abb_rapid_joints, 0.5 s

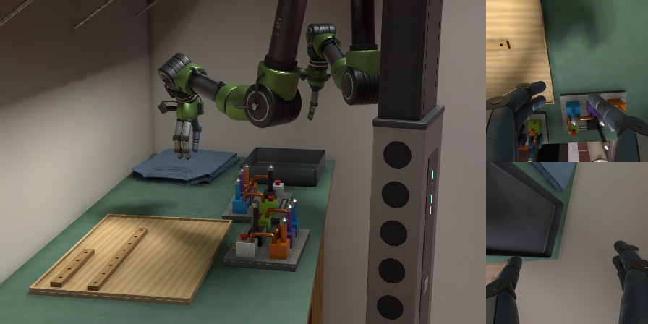R joints 51 -17 131 0 -106 -1, 320 -512 1094, 48 -57 -67, 43 -51 74, 126, tips 0 -75 146, 12 74 147, -12 74 147. L joints -22 6 97 35 -83 120, 478 -10 1012, 0 0 -100, 9 -100 0, 60, tips 0 39 145, 12 -38 146, -12 -38 147. Torso joints 821. Base. Camera -454 1718 1481, 39 -88 -25, -91 -41 0
T_ROB_R: MoveAbsJ [51.2,-16.7,130.6,0.4,-105.9,-1.2], vmax, fine, tool0;
T_ROB_R: g_MoveTo 126.1;
T_ROB_R: Set_thumb [0.0,-74.9,145.6];
T_ROB_R: Set_index [11.5,73.7,146.7];
T_ROB_R: Set_middle [-11.5,73.7,146.7];
T_ROB_L: MoveAbsJ [-22.3,6.3,96.9,35.0,-83.2,119.7], vmax, fine, tool0;
T_ROB_L: g_MoveTo 59.5;
T_ROB_L: Set_thumb [0.0,38.9,145.4];
T_ROB_L: Set_index [11.5,-37.8,146.5];
T_ROB_L: Set_middle [-11.5,-37.5,146.8];
Set_torso [820.7];
Set_base [0.0,0.0,0.0];

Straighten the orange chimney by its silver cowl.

Stop;
